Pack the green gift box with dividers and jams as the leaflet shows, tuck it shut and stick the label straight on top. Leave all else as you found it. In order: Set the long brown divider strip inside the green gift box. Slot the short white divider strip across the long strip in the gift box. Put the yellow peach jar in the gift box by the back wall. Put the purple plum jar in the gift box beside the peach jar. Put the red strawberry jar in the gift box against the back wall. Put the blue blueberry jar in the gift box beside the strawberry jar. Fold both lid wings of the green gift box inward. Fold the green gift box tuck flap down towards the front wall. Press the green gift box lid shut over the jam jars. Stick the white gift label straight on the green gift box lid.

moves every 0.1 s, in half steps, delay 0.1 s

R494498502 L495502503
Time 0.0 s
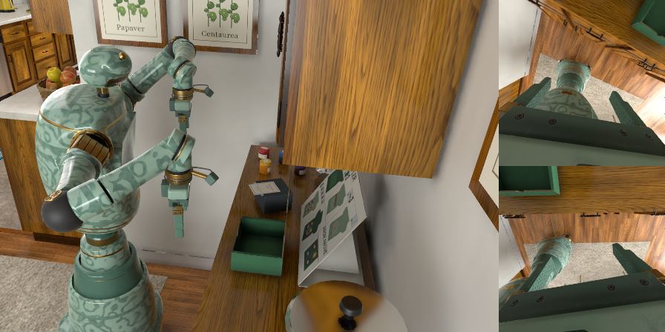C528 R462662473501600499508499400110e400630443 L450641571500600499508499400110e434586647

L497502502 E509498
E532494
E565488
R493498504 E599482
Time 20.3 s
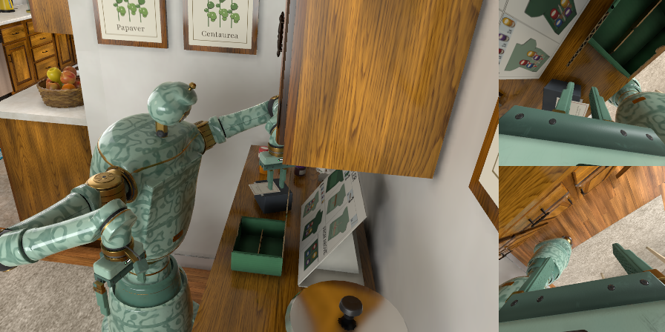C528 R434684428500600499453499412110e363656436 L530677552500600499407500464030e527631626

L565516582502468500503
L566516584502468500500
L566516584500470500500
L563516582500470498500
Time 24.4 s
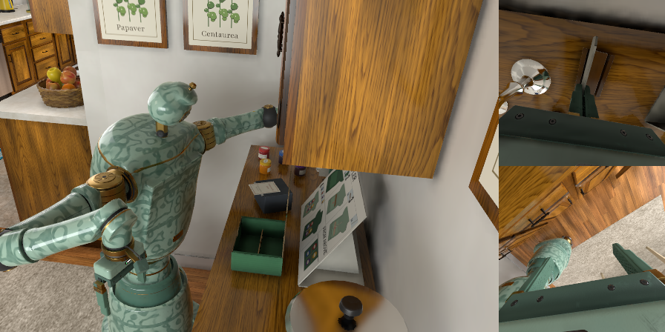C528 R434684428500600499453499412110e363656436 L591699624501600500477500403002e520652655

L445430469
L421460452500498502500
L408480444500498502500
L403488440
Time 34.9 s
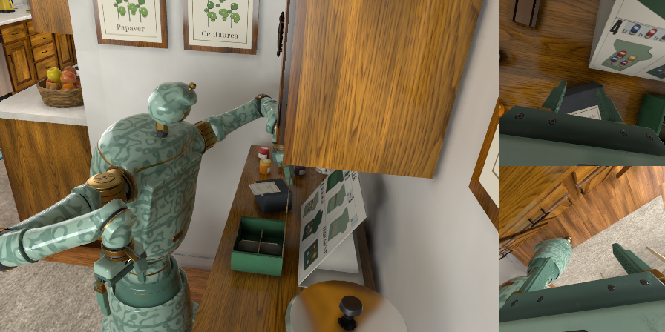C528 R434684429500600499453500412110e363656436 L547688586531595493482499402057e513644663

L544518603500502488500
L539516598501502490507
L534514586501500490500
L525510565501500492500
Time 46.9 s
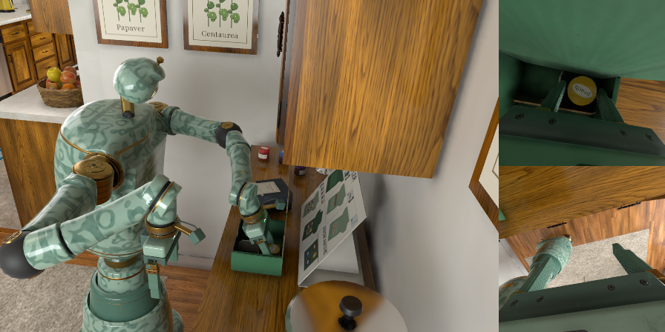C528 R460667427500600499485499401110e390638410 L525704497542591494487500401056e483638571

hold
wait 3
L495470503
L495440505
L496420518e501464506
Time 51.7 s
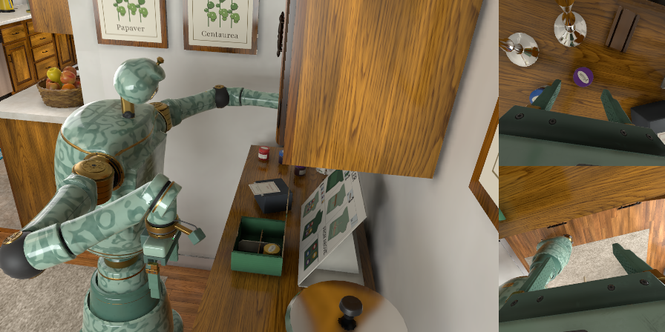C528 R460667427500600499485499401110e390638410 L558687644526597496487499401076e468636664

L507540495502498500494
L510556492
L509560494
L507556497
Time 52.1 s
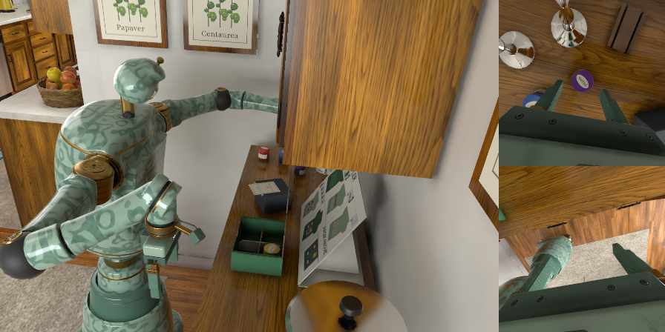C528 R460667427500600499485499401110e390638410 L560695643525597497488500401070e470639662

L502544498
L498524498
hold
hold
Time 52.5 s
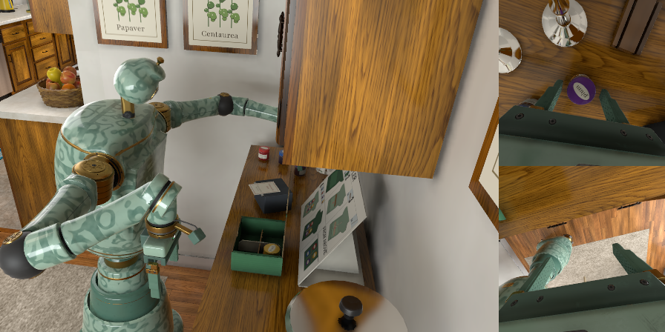C528 R460667427500600499485499401110e390638410 L562704642525597497488500401070e473643660

L494498501500500498465
hold
hold
hold
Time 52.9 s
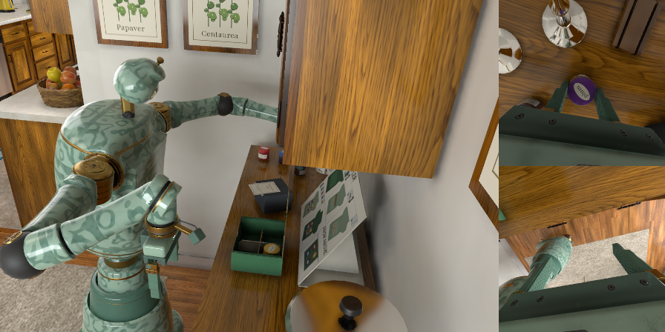C528 R460667427500600499485499401110e390638410 L562704642526596497488500401048e472643660

L494500501500500500490
L494500501500500500490
L494500501502500500490
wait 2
L494500501500500500500
hold
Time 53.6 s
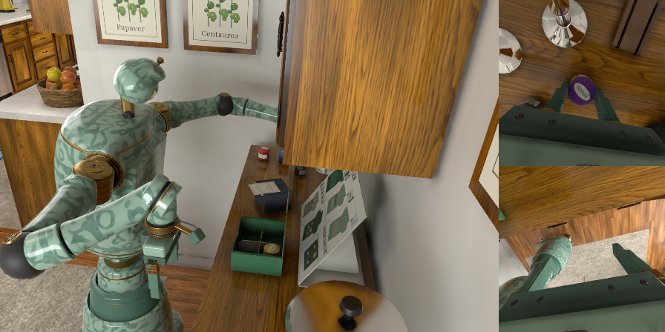C528 R460667427500600499485499401110e390638410 L562704642526597498488501401048e472643660

hold
hold
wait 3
L493470503
L492438500
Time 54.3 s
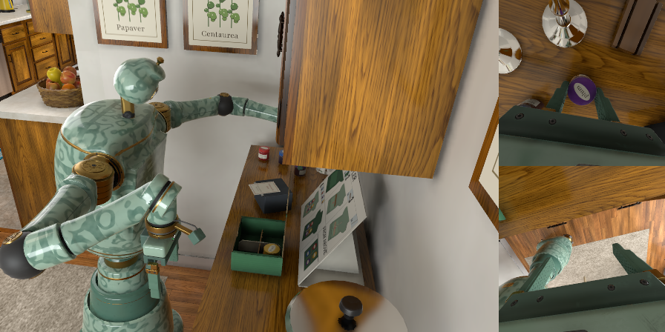C528 R460667427500600499485499401110e390638410 L562704643526597497488501401048e472643660

L488412487
L484404470e528462465
L475422442e530464463
L466448418e528476465
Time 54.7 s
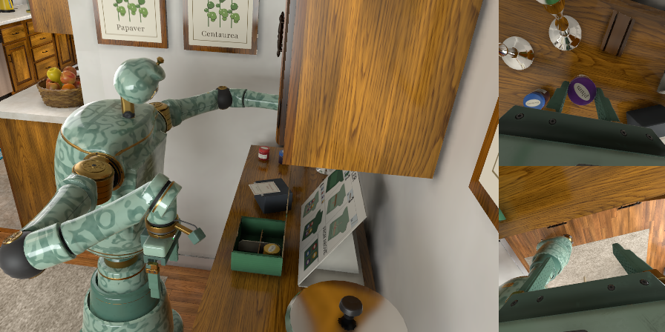C528 R460666427500600499485499401110e390638410 L561686639526596498488501401048e471636661

L459472402e530488463
L458484397e533488458
L456490393
L456488393
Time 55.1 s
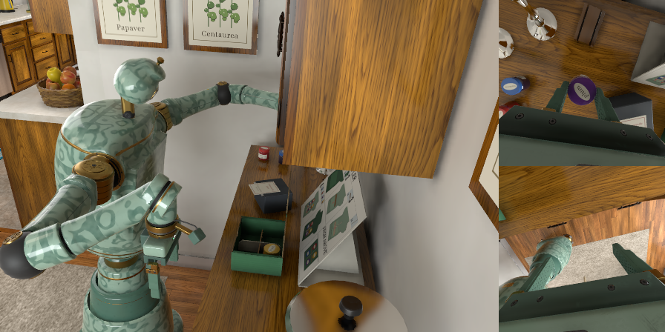C528 R460666427500600499485499401110e390638410 L553680618526597498488501401048e472631660

L456490395
L456490397
L456490395
L456488397
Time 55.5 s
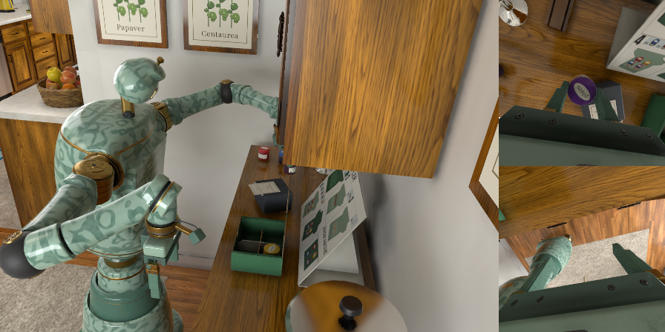C528 R460667427500600499485499401110e390638410 L544678596526597498488501401048e476627653

L456490397
L456494397
L458498397498500498500
L458500396e535490409
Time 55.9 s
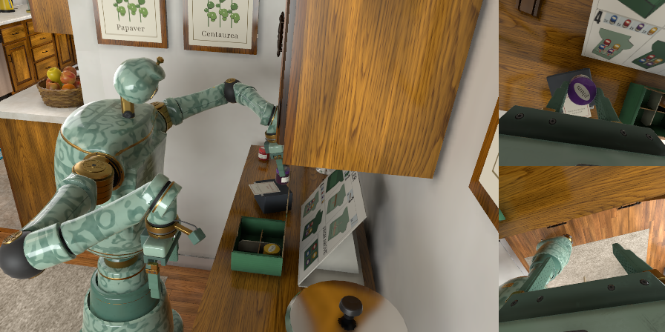C528 R460667427500600499485499401110e390638410 L536676573525597498488501401048e482622641

L458502397
L456504397
L457508399
L458510397498502500500
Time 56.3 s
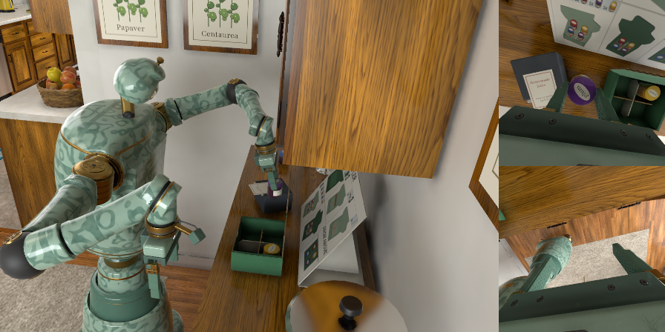C528 R460667427500600499485499401110e390638410 L527677551526597498488501401048e486617625

L456510397
L456510397
L458510397
L458510397
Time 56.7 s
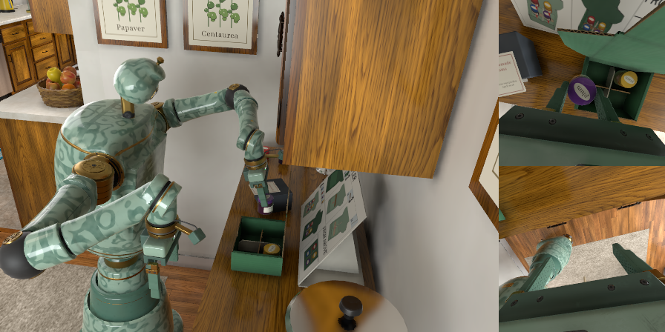C528 R460667427500600499485499401110e390638410 L519680529526597498488501401048e488615605

L457508399
L457508401
L461508410
L468506428
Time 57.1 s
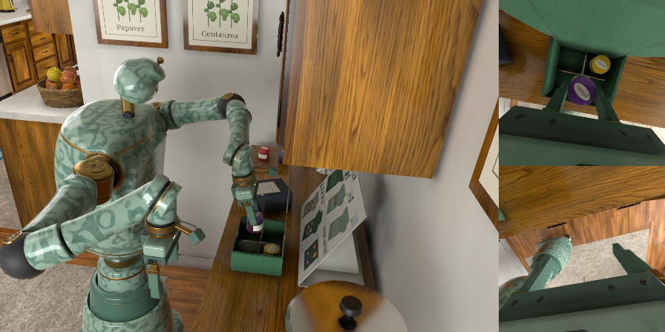C528 R460667427500600499485499401110e390638410 L510682507525597498488501401048e484617583

L480504459
hold
L497498504
hold
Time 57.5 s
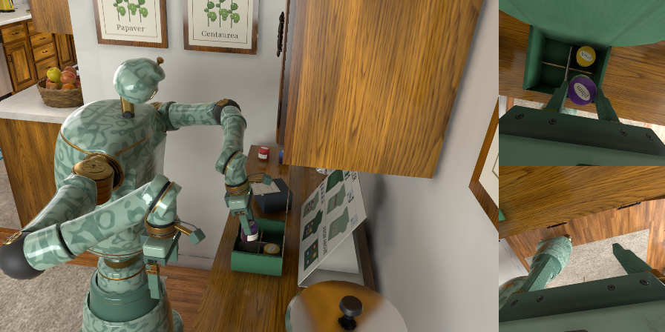C528 R460667427500600499485499401110e390638410 L507683499526597497488500401048e480619573

hold
hold
L496528501
L496558501
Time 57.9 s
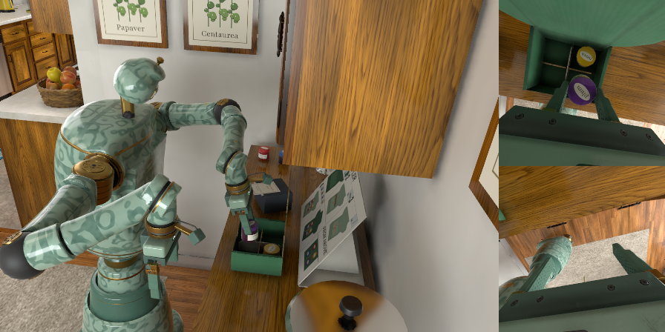C528 R460667427500600499485499401110e390638410 L507683499526597497488500401048e481619573

L495576503
L495578503
L493566503
L494546501
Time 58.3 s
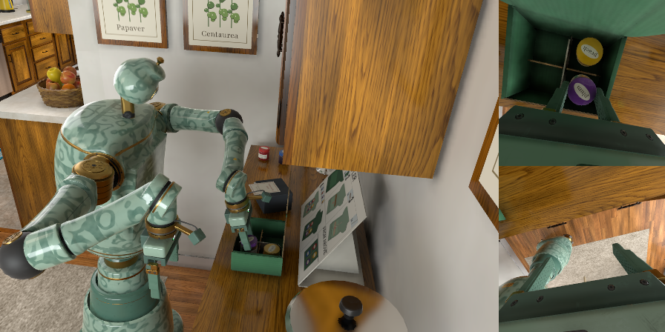C528 R460667427500600499485499401110e390638410 L507699499525597497488500401048e482627572

L496522501
L496508501500500498510
L495502503500500498508
hold
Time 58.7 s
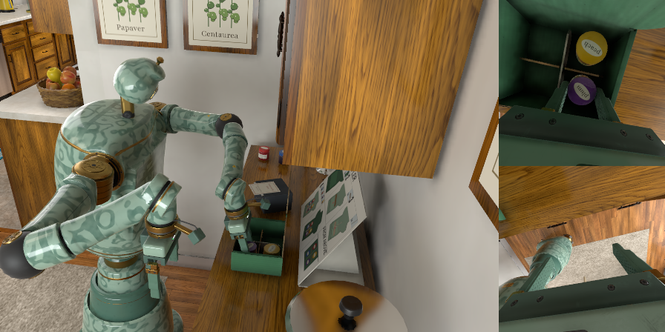C528 R459667427500600499485499401110e390638410 L507704499526596497488501401057e483631572

hold
hold
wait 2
L496470501
L495438503
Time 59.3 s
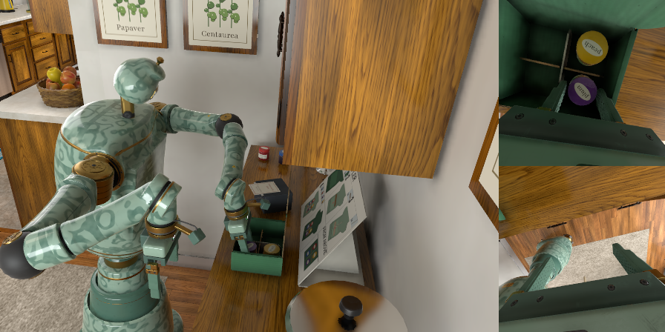C528 R460667427500600499485499401110e390638410 L507704499526596497488501401056e483631572

L494420517
L498422538500498502500
L502450570
L505482597500496500503
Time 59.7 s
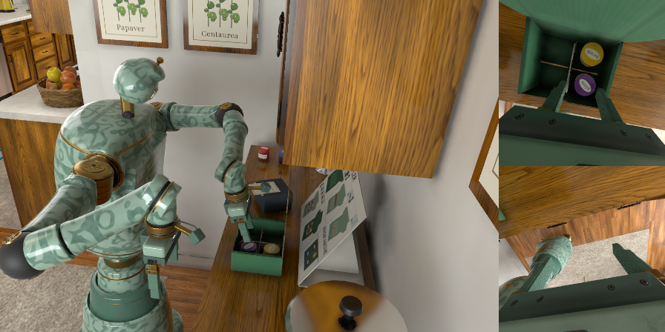C528 R459667427500600499485499401110e390638410 L507689503526596497488500401056e483621577

L504500611500494500500
L504502611500494500504
L504502611502494502500
L504502611502496502506
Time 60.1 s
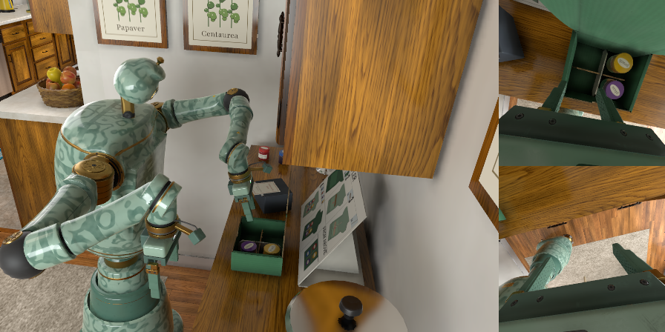C528 R460667427500600499485499401110e390638410 L509686525527596497491499400056e487616598

L504504611502496500500
L504504613502494500500
L504504613502494502500
L504504611502494502500
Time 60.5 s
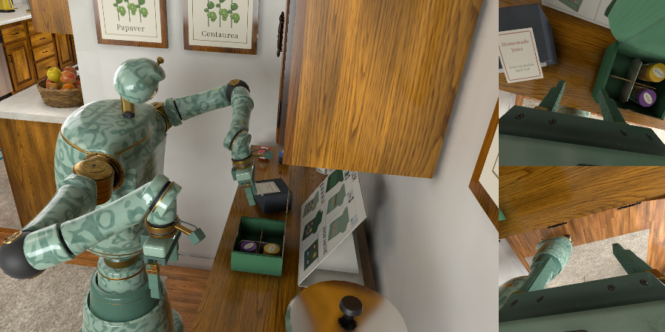C528 R460667427500600499485499401110e390638410 L510686548527596498494499400062e487615621

L504504613
L504504613502496500503
L504504611502494500500
L504504611502494500500
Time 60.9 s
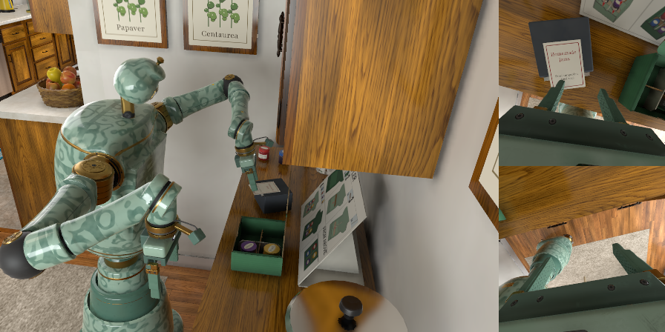C528 R460667427500600499485499401110e390638410 L512686572526596499497499400065e480618643

L504504613502494500500
L504502613500494502503
L504502613
L504504613502496500500
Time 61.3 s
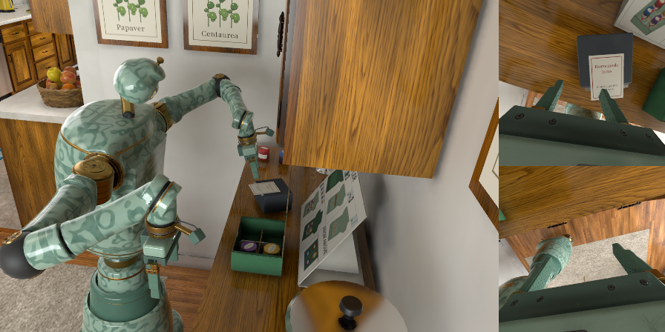C528 R460667427500600499485499401110e390638410 L514687595526597499501499400068e467624663

L504504613502494500500
L504504613502494500500
L504504613502494500500
L504504613502494500504
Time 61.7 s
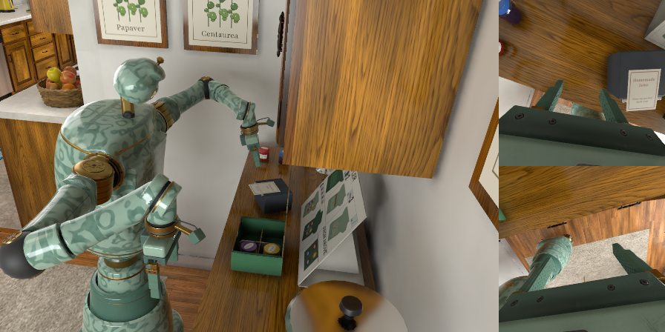C528 R460667427500600499485499401110e390638410 L515687618526597500504499400068e451632676

L504502611502494500500
L504502613502494500500
L504502613
L504504611500496500500
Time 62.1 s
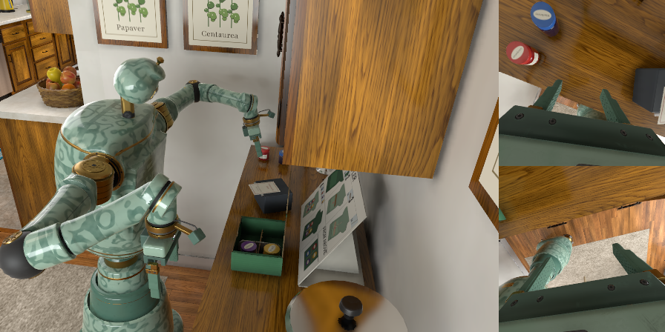C528 R460667427500600499485499401110e390638410 L517687642526597502508499400072e438638682

L504502609500494500500
L504502609500494500503
L504502601502494500500
L502502588502496500500
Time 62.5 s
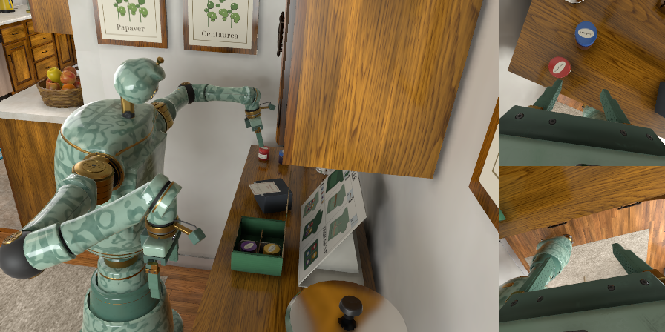C528 R460667427500600499485499401110e390638410 L519687665526597502511499401074e430641685

L499500553
hold
hold
hold
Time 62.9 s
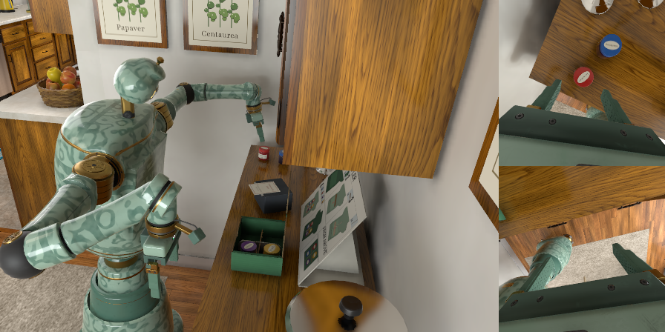C528 R460666427500600499485499401110e390638410 L520687678526597503513499401075e429642685

hold
hold
L502520498500498500497
L511538498500498500495
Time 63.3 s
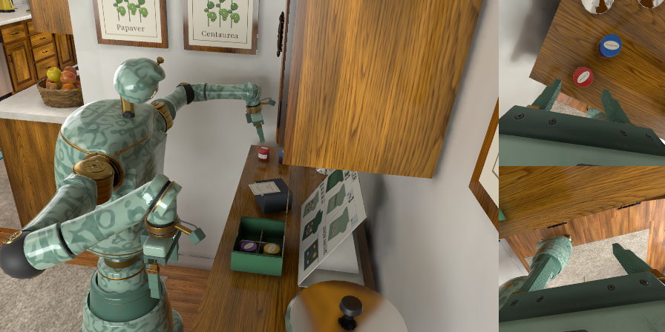C528 R460667427500600499485499401110e390638410 L520688678526597503513500401075e429642685

L515554497
L513558497
L508554500
L504542501
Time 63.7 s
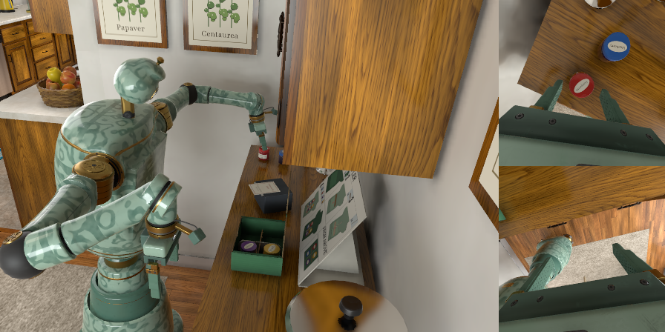C528 R460667427500600499485499401110e390638410 L524699677525597503514500401070e432641684

L500524500
hold
L496500499
L496500501500500500465
hold
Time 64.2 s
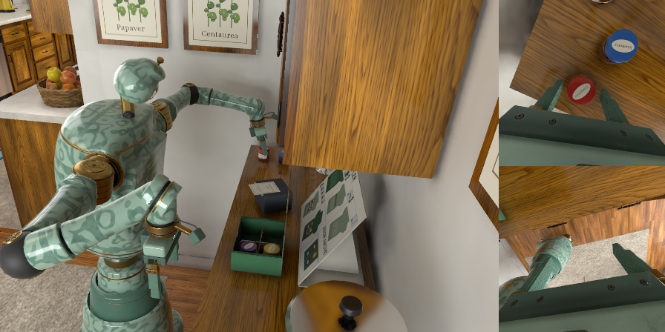C528 R460667427500600499485499401110e390638410 L524704677525597503514500401070e434642684

hold
hold
L496500499500500500490
L496500499500500500490
L496500499500500500490
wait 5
L494500499
hold
L494500499
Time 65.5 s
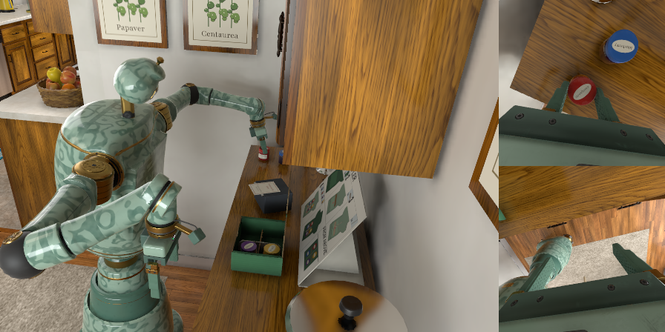C528 R460667427500600499485499401110e390638410 L524704677525597503514500401048e434642684

hold
hold
L496470499
L496440497
L497416487
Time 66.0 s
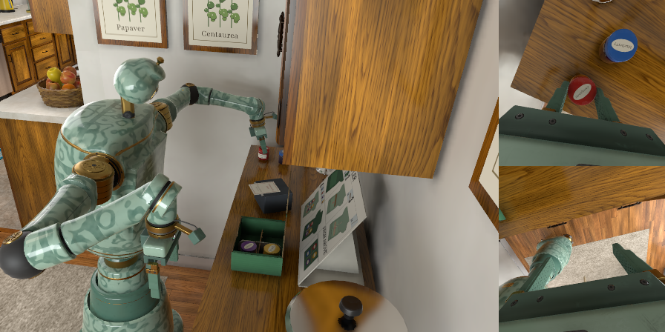C528 R460667427500600499485499401110e390638410 L524701677525597504514500401048e433642684

L497408473
L497424442500502500500
L499448416500504500500
L498470398500506500500
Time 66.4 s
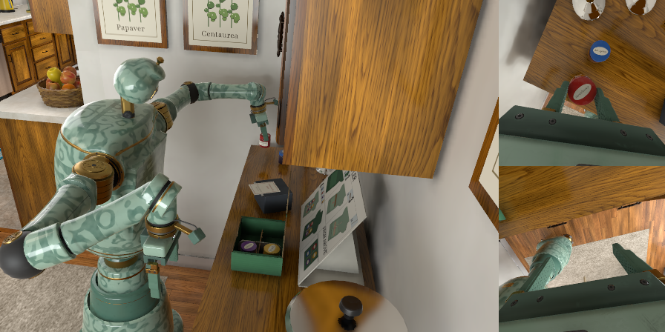C528 R460666427500600499485499401110e390638410 L524684671526597504514500401048e434640684

L498484391500506500500
L498488391498506500500
L498490391498506500500e578472467
L498490391498506500500e584468460
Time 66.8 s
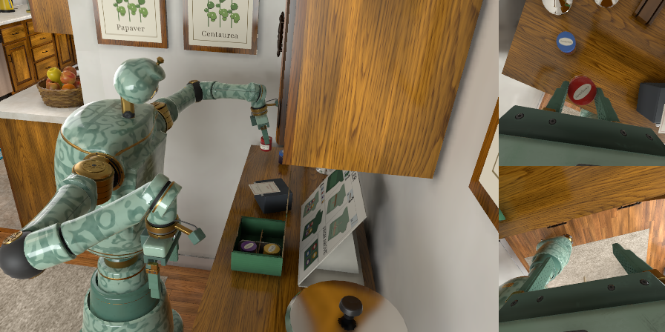C528 R460667427500600499485499401110e390638410 L525679649526596503510500401048e441637681

L498488391500506500500e585470454
L497488393500506500500e584472448
L497490393498506500500e584468440
L497490393498506500500
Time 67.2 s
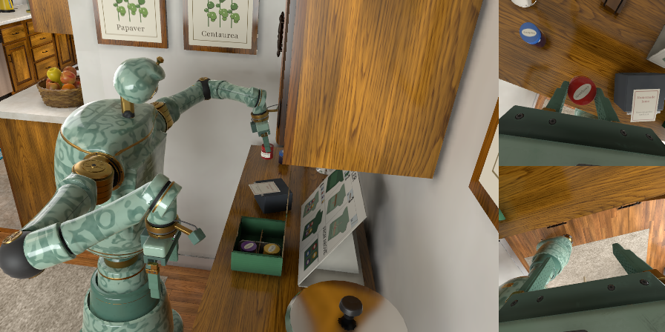C528 R460667427500600499485499401110e390638410 L525677625526597502506501400048e453631675

L497490393
L498494391500504500500
L497496393500506500500
L497500393498506500500
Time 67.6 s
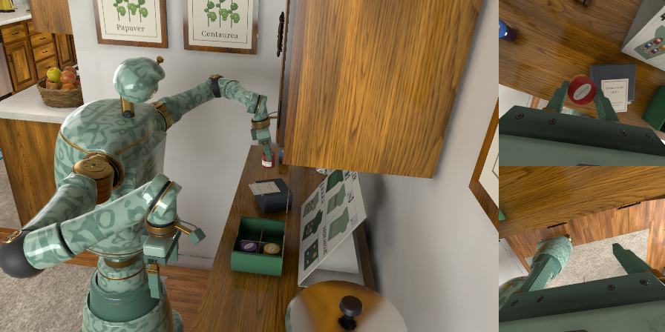C528 R460667427500600499485499401110e390638410 L525676602526597501503501400048e466624663

L497502393498506500500
L499506396498506498500
L499508396498506498500
L497508393498506500500
